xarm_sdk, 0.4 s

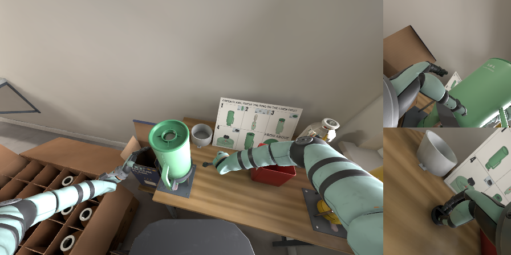R 473 -147 24, 0 0 -100, 96 -27 0, 12, tips 12 27 104, 18 52 105, 3 52 105. L 412 207 183, -4 -95 31, -100 3 -5, 81, tips 13 11 103, 17 -85 105, 3 -90 105. Base. Head 0 45. Camera 105 2 736, 66 0 -75, 0 -100 0
right.set_servo_cartesian([472.8, -146.8, 23.5, -180.0, 0.0, 74.5])
right.set_gripper_position(129)
right.move_thumb(12.5, 27.2, 104.1)
right.move_index(17.6, 52.0, 105.2)
right.move_middle(3.4, 52.1, 105.1)
left.set_servo_cartesian([412.3, 206.9, 183.4, -8.8, -71.7, 96.6])
left.set_gripper_position(850)
left.move_thumb(12.7, 10.7, 103.2)
left.move_index(17.5, -85.3, 105.4)
left.move_middle(3.0, -90.2, 104.8)
base.move(0.0, 0.0, 0.0)
head.move(0.1, 45.1)

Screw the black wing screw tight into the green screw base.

right.set_servo_cartesian([473.3, -147.0, 21.1, -180.0, 0.0, 74.5])
right.set_gripper_position(0)
right.move_thumb(12.3, 31.0, 104.1)
right.move_index(17.6, 47.0, 105.2)
right.move_middle(3.4, 47.1, 105.1)
left.set_servo_cartesian([412.9, 206.6, 183.2, -8.7, -71.7, 96.5])
left.move_thumb(12.6, 10.0, 103.0)
left.move_index(17.7, -88.8, 104.0)
left.move_middle(3.0, -90.6, 104.6)
base.move(0.3, 0.2, 0.0)
